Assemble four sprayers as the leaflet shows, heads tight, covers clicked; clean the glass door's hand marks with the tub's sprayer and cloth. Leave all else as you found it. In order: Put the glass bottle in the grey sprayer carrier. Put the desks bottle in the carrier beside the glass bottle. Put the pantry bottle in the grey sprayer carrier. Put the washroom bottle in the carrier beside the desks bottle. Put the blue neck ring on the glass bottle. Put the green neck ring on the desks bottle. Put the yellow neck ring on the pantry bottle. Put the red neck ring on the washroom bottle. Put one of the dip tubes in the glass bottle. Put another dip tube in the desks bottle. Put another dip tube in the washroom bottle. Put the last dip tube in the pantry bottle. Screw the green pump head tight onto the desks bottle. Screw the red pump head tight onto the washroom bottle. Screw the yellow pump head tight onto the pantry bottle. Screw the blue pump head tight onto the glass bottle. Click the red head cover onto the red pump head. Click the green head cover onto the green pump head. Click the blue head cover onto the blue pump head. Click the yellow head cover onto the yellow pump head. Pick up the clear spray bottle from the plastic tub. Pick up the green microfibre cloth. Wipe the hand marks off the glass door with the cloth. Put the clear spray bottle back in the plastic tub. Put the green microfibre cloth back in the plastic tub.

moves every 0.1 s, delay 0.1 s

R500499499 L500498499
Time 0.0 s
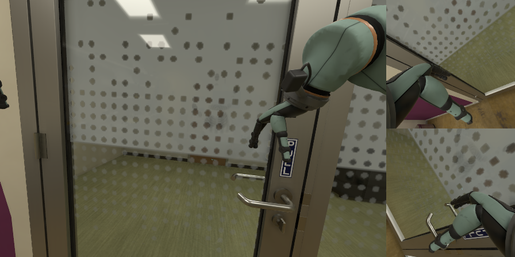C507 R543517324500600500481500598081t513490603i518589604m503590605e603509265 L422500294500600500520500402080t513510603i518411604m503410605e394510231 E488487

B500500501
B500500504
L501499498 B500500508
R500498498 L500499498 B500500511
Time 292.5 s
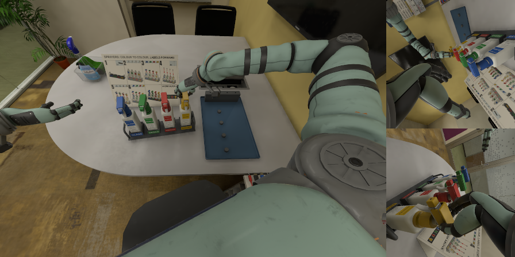C557 R494601362493590542401500483020t513523604i520556605m506556605e587539329 L401579323497535594400500497073t513503604i518418605m503418605e371570211 E476553

R501509499
R502511500
R502512501
R501508501
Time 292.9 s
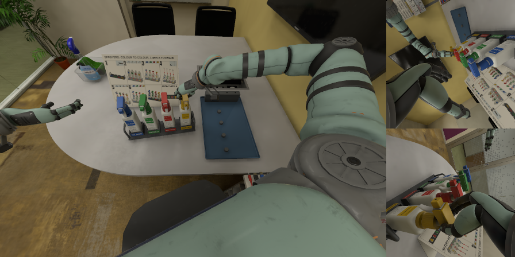C557 R494604362493590543401500483020t511523604i520556604m505556605e586541330 L401579323497534594400500497073t513503604i518418605m503418605e371570212 E476553

R501502500
R501492499t503517495i499495499
R501485498t502513497i500497500m500493498
R500488498t501505499i500499500m500497499
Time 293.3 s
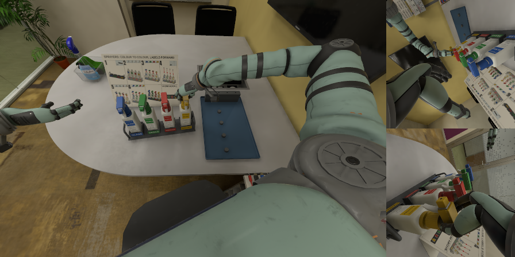C557 R494605362493590542401501483019t512524604i520554604m506556605e586542329 L401579323497535594400500497073t513503604i518418605m503418605e371570211 E476553

Rt500499500i500500499m500500499
Rt500499500i500500499m500501500
R501498500t500498500i500501500m500502500
Rt500498500i500502500m500502500
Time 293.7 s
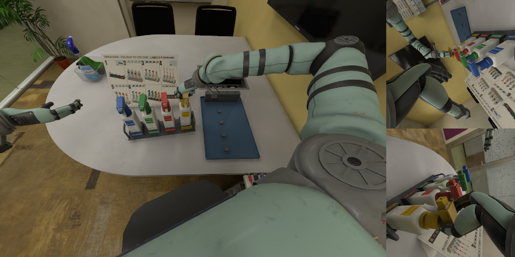C557 R494603362493590542401500483022t512522604i520555604m506557605e586540329 L401579323497535594400500497073t513503604i518418605m503418605e371570211 E476553

Rt500496500i500504500m500504500
Ri499504500m500503500
Ri499502500
Ri500501500
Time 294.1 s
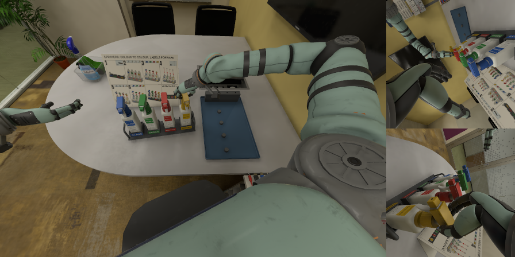C557 R494602362493590542401500483027t511519604i520558604m506560605e586540329 L401579323497535594400500497073t513503604i518418605m503418605e371570211 E476553

Rt501499500i501501501
Ri501502501
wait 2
Ri500501500
Rm499501500
hold
R501498498
hold
R501499499
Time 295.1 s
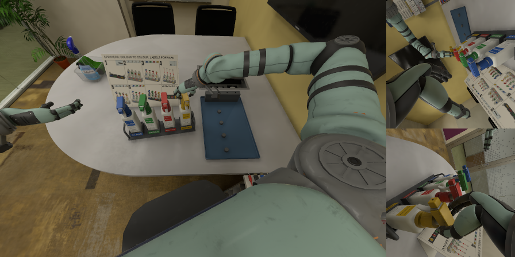C557 R494602362493590542401500483032t512517604i520562605m505562605e587540329 L401579323497535594400500497073t513503604i518418605m503418605e371570211 E476553

hold
R501498499 L501498499t500499500i500501500
R501493499 L505496499499499499500t500494501i500504501m500502500
R501486499 L509493500497499498500t500499500i500501500
R501478499 L515490501495498497500e495482507
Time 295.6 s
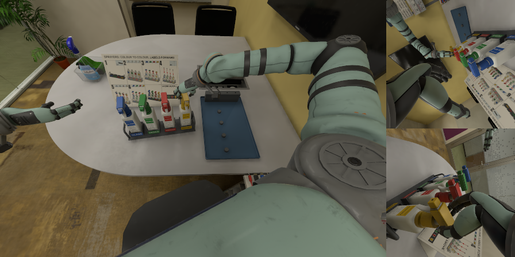C557 R494602361493590542401500483032t512517604i520562605m505562605e587540329 L401578323497535594400500497072t513503604i518418605m503418605e371569211 E476553

R500471499e500484498 L520487502493496495500
R500467499 L522485503492493492500
R501467499 L523485504491491491500
R501476498 L521487505492488490500
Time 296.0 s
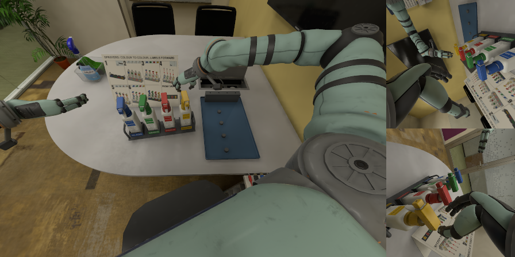C557 R494590362493590542401500483032t512517604i520562605m505562605e588534327 L409574324494545589401508489070t513502604i518419605m503419605e369559214 E476553

R500483499 L518486505494486488500
L515486505496484485500e500500511
R500497499 L511485506498482483500e502529513
R500498499 L506484506501479481500
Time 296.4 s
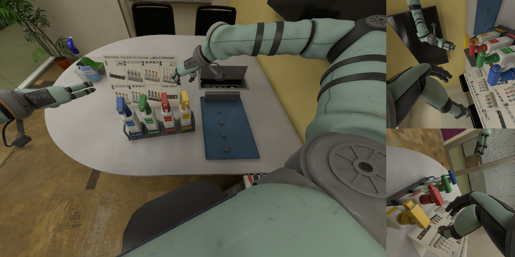C557 R494582362493590542401500483032t512517604i520562605m505562605e588531326 L417569327485555582408524468070t513502604i518419605m503419605e368549220 E476553

L502482505504478480500
L498483503506478478500
L495484501507478477500
L492486499508478476500
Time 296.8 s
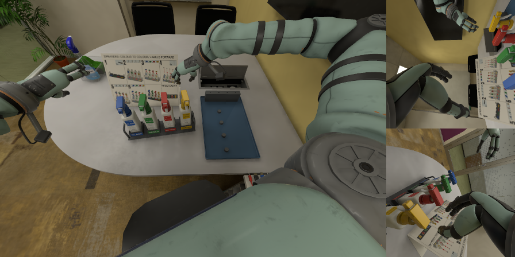C557 R494582361493590542401500483032t512517604i520562605m505562605e588530326 L418562329477558578435550444070t513502604i518419605m503419605e371568225 E476553

L491488497510479476500
L489491494512480476500
L488495492512481476500
L489499492512484479500
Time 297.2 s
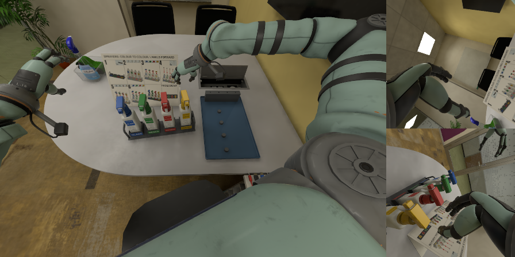C557 R494582361493590542401500483032t512517604i520562605m505562605e588530326 L413556328474556579478576439070t513502604i518419605m503419605e382589230 E476553

L490501493510487483500
L493501494507490488500
L496502496505493492500
L498501498503497496500
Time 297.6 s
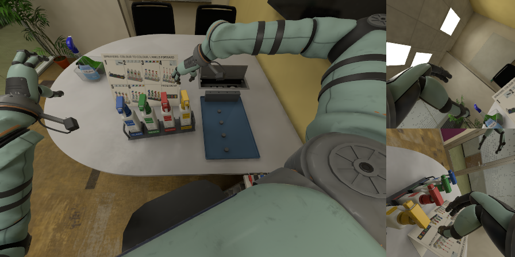C557 R494582361493590542401500483032t512517604i520562605m505562605e588530326 L409556326473551582511586450070t513502604i518419605m503419605e395604232 E476553

hold
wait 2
Rt500499500i500502500
Rt500493501i500508501m500504501
Rt500483501i499517501m500513501
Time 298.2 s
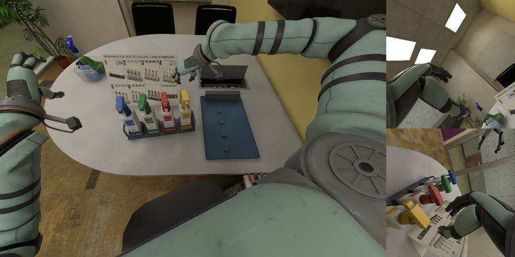C557 R494582361493590542401500483033t512517604i520562605m505562605e588530326 L408557325472550582516587453070t513502604i518419605m503419605e397606232 E476553

Rt501477500i498523499m499522501
Rt501478498m499523499
Ri498512498
Rm499508499
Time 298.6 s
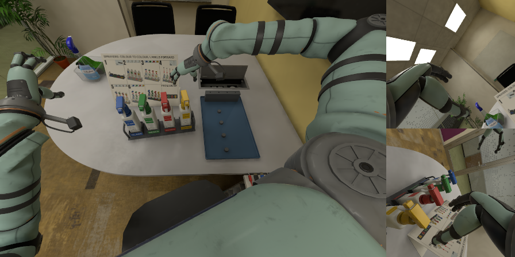C557 R494582361493590542401500483074t513496605i519584605m504582606e588530326 L408557325472550582516587452070t513502604i518419605m503419605e397606232 E476553

hold
hold
hold
R500499498500499499500
R501501498503498498500
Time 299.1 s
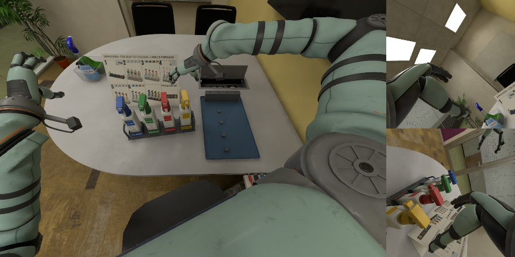C557 R494582361493590542401500483081t513489603i518589604m503590605e588530326 L408557325472550582516587452070t513502604i518419605m503419605e397606232 E476553

R502504498508497495500e500507502
R502506499514497493500e500513504
R502504502520497493500e499518504 Le500500500
R501498505525498494500e501522503
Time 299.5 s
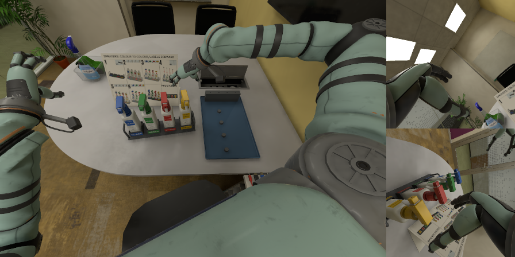C557 R495584362497585553402510480081t513489603i518589604m503590605e588533327 L408557325473550582516587452070t513502604i518419605m503419605e397606232 E476553

R500488507530501497500e500527503
R500476509533504502500e502527501
R501466508533506507500e504526499
R503458505532507511500e503525498
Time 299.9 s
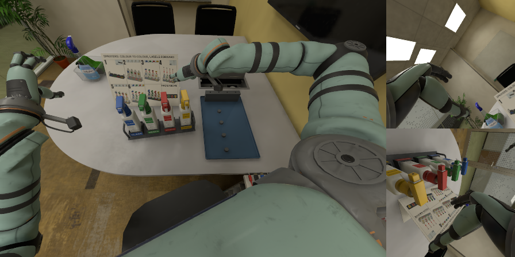C557 R495578366502555584403521488081t513489603i518589604m503590605e589544327 L408556325473550582516587452070t513502604i518419605m503419605e397606232 E476553

R506457500528508513500e505523497
R508463497522507512500e503519497
R507473497516505509500
R503486498509502505500
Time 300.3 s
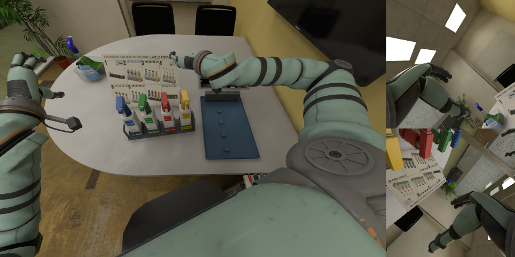C557 R497562368505521598400507504081t513489603i518589604m503590605e591553326 L408557325472550582516587453070t513502604i518419605m503419605e397607232 E476553

hold
hold
hold
E501500
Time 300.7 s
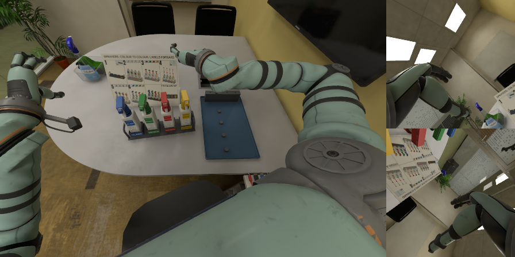C557 R499557368507510599400500507081t513489603i518589604m503590605e591554326 L408557325472550582516587452070t513502604i518419605m503419605e398607232 E476553

E516496
E543489
E570482
E583479
E574482
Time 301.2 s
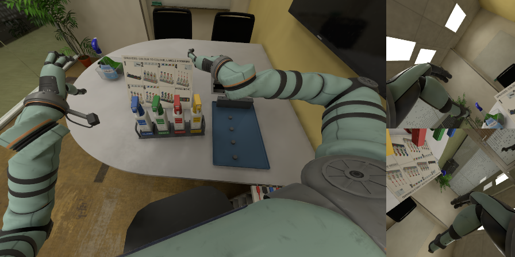C555 R518557366521510597402500522081t513489603i518589604m503590605e604555311 L423557337485550585508587451070t513502604i518419605m503419605e398607247 E485550

E548488
hold
hold
hold
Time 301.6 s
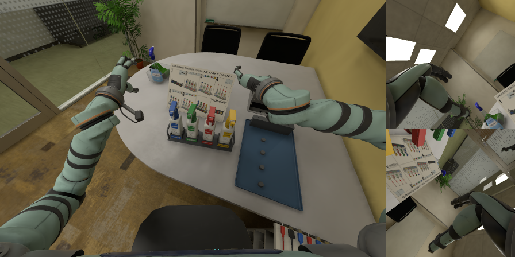C552 R551558356545510589411500545081t513489603i518589604m503590605e620556281 L452558353507550586496587450070t513502604i518419605m503419605e405608271 E500547

hold
hold
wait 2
B499502499
B499505497
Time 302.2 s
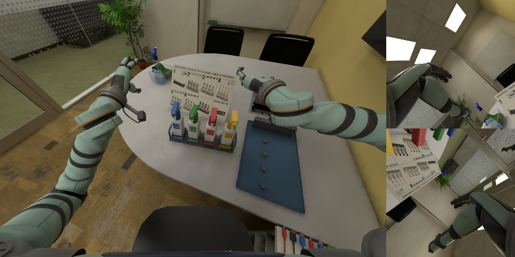C552 R552558356546510588411500546081t513489603i518589604m503590605e621556280 L453558353508550586495587450070t513502604i518419605m503419605e405608272 E500547

R499498498 B498508495
B497512493
B496515490
B495518488
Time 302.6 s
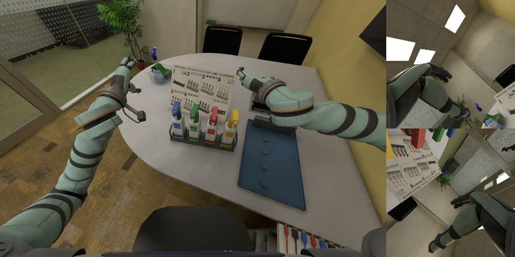C552 R552558356546511588411500546081t513489603i518589604m503590605e621556280 L453558353508550586495587450070t513502604i518419605m503419605e405608271 E500547

B494522487
B493525485
B493528483
B492531481
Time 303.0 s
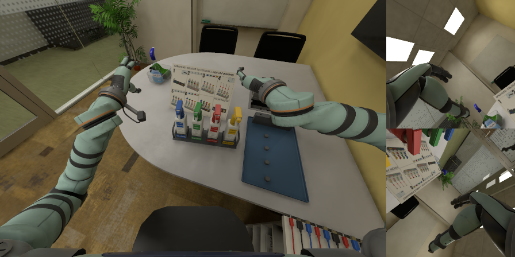C552 R553558356546510588411500546081t513489603i518589604m503590605e622556281 L453558353508550586495587450070t513502604i518419605m503419605e406608271 E500547

L498499499 B491534479
B491537477
B490539475
B489542474
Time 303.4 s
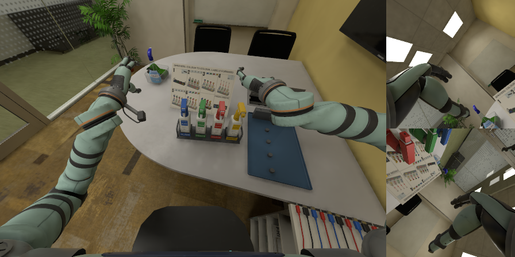C552 R553558356546510588411500546081t513489603i518589604m503590605e620556280 L453558353508550586495587450070t513502604i518419605m503419605e405608272 E500547

B489545473
B488548471
B487550469
B487553467
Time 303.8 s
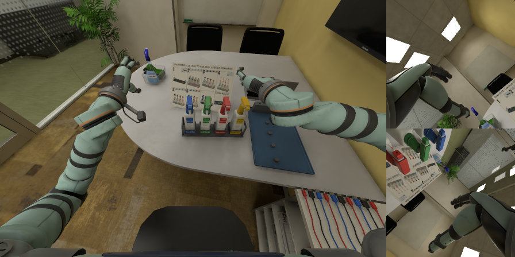C552 R553558356546510588411500546081t513489603i518589604m503590605e620556280 L453558353508550586495587450070t513502604i518419605m503419605e405608272 E500547

B487555466
B486557465
B486559464
B485561462
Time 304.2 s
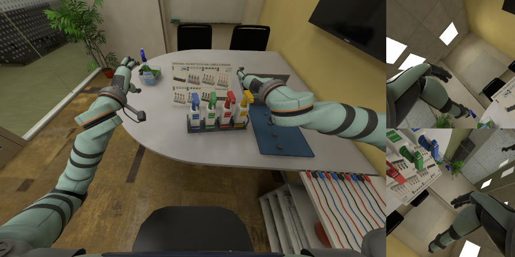C552 R553558356546510588411500546081t513489603i518589604m503590605e623556282 L453558353508550586495587450070t513502604i518419605m503419605e408608271 E500547

B485563461
B485564461
B484566460
B484567459
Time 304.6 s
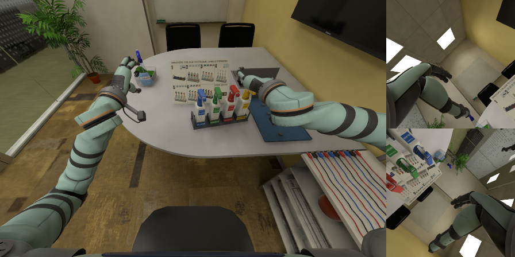C551 R553558356546510588411500546081t513489603i518589604m503590605e623556283 L453558353508550586495587450070t513502604i518419605m503419605e408608272 E500547

B484568458
B484569457
B484570457
B483571456
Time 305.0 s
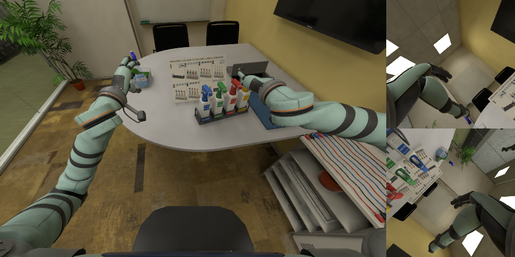C551 R553558356546510588411500546081t513489603i518589604m503590605e624556283 L453558353508550586495587450070t513502604i518419605m503419605e408608272 E500547

B483572456
B483572456
B483572455
B483572455
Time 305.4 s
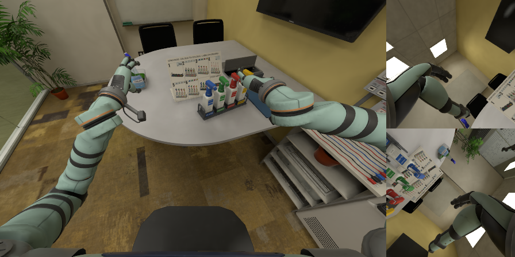C551 R553558356546510588411500546081t513489603i518589604m503590605e624556283 L453558353508550586495587450070t513502604i518419605m503419605e408608272 E500547

B483572456
B483572456
B483572456
B483572456
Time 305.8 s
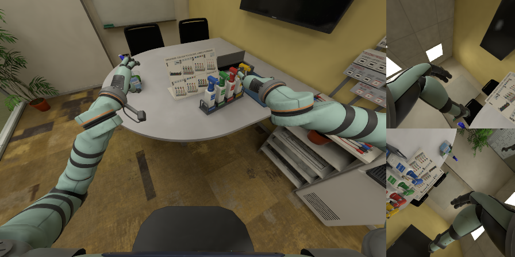C551 R553558356546510588411500546081t513489603i518589604m503590605e624556283 L453558353508550586495587450070t513502604i518419605m503419605e408608271 E500547

B484570457
B484569457
B484569458
B484568459
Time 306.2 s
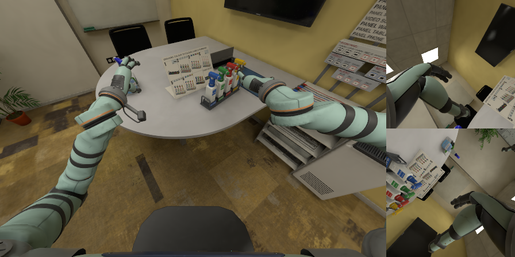C551 R553558356546510588411500546081t513489603i518589604m503590605e624556283 L453558353508550586495587450070t513502604i518419605m503419605e408608272 E500547

B484566459
B484565459
B485563461
B485561462
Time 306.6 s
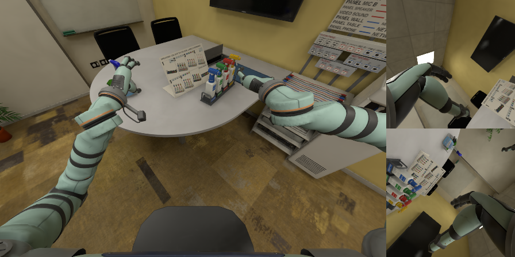C551 R553558356546510588411500546081t513489603i518589604m503590605e624556283 L453558353508550586495587450070t513502604i518419605m503419605e408608272 E500547

B486560463
B486558465
B486555466
B487553467
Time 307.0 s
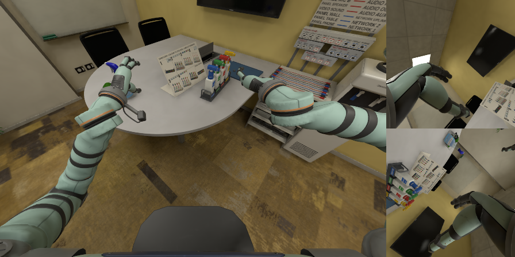C552 R553558356546510588411500546081t513489603i518589604m503590605e623556282 L453558353508550586495587450070t513502604i518419605m503419605e408608271 E500547

B488551469
B488549470
B488546471
B489543473
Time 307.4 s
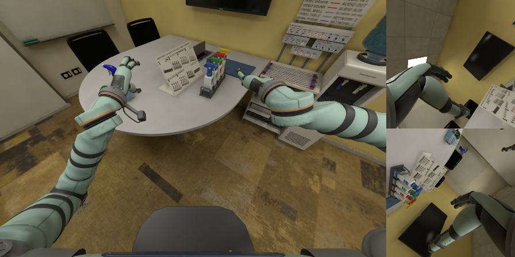C552 R553558356546510588411500546081t513489603i518589604m503590605e623556282 L453558353508550586495587450070t513502604i518419605m503419605e408608272 E500547

B490541475
B491538477
B491535479
B492531480
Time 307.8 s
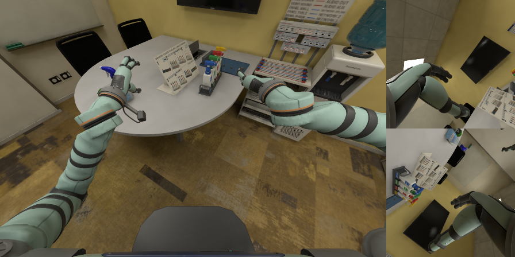C551 R553558356546510588411500546081t513489603i518589604m503590605e623556282 L453558353508550586495587450070t513502604i518419605m503419605e407608272 E500547

B493529482
B493526484
B494522486
B495519488
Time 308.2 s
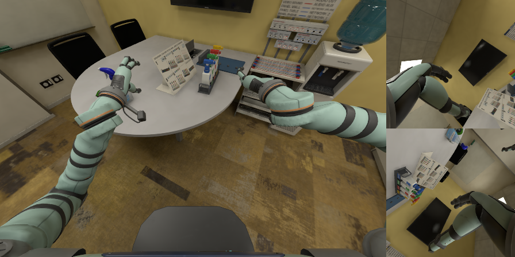C552 R553558356546510588411500546081t513489603i518589604m503590605e622556281 L453558353508550586495587450070t513502604i518419605m503419605e407608272 E500547

B495517490
B496513492
B498509494
B499506496
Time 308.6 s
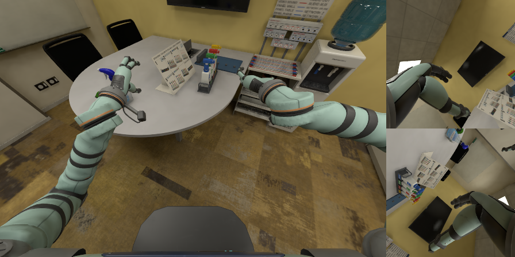C551 R553558356546510588411500546081t513489603i518589604m503590605e622556280 L453558353508550586495587450070t513502604i518419605m503419605e406608272 E500547

hold
hold
hold
hold
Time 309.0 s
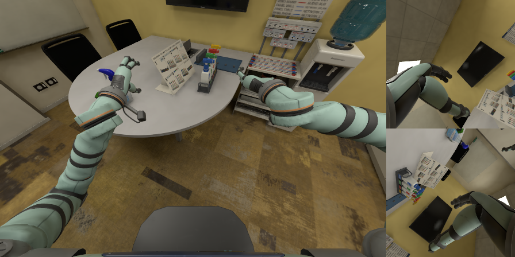C552 R553558356546510588411500546081t513489603i518589604m503590605e621556280 L453558353508550586495587450070t513502604i518419605m503419605e405608272 E500547

hold
hold
hold
hold
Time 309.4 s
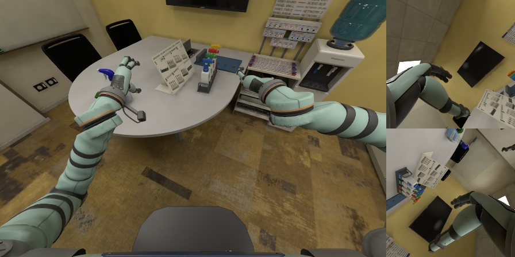C552 R553558356546510588411500546081t513489603i518589604m503590605e621556280 L453558353508550586495587450070t513502604i518419605m503419605e405608272 E500547

hold
B501502500
B503507499
B506512498
B509518498
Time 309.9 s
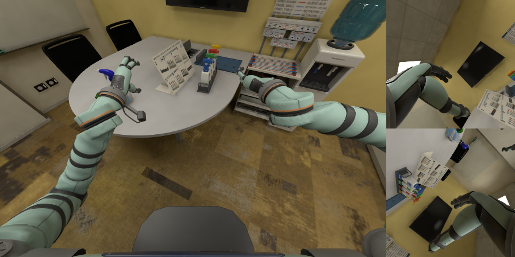C551 R553558356546510588411500546081t513489603i518589604m503590605e619556280 L453558353508550586495587450070t513502604i518419605m503419605e404608272 E500547

B511524498
B513530497
B516535496
B519539495
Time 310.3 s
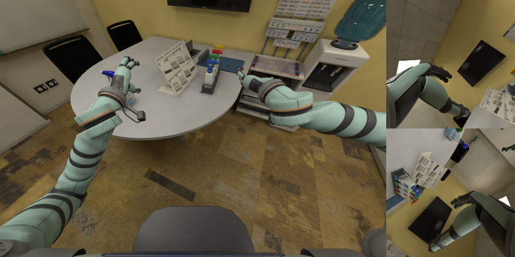C552 R552558356546511588411500546081t513489603i518589604m503590605e620556280 L452558353508550586495587450070t513502604i518419605m503419605e404608272 E500547

B521544495
B523548494
B525551494
B526555494
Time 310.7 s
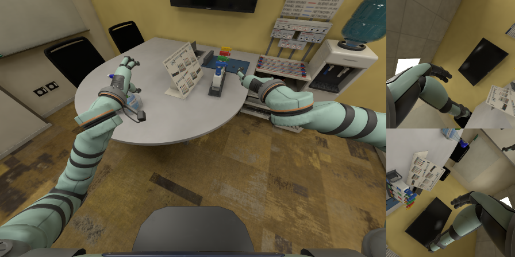C551 R552558356546510588411500546081t513489603i518589604m503590605e620556280 L453558353508550586495587450070t513502604i518419605m503419605e405608272 E500547

B527558494
B529560493
B530562493
B530564493
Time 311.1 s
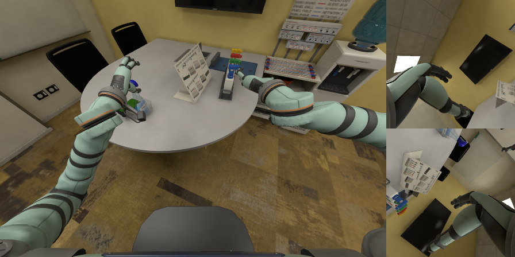C552 R553558356546510588411500546081t513489603i518589604m503590605e617556281 L453558353508550586495587450070t513502604i518419605m503419605e402608274 E500547

B530564492
B531564492
B531564493
B529562493
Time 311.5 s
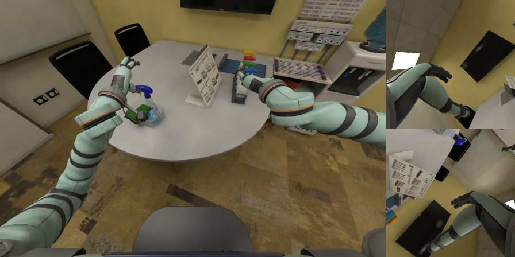C552 R553558356546510588411500546081t513489603i518589604m503590605e621556280 L453558353508550586495587450070t513502604i518419605m503419605e405608272 E500547

B529561493
B528559493
B527556494
B526554494
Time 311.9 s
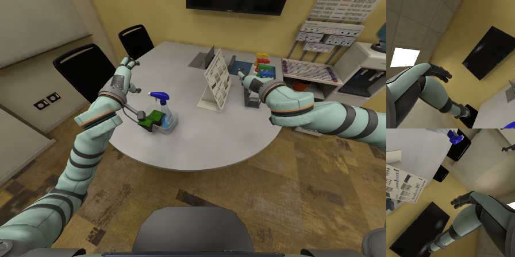C552 R553558356546510588411500546081t513489603i518589604m503590605e621556279 L453558353508550586495587450070t513502604i518419605m503419605e406608271 E500547

B524550494
B522546495
B520542495
B517537495
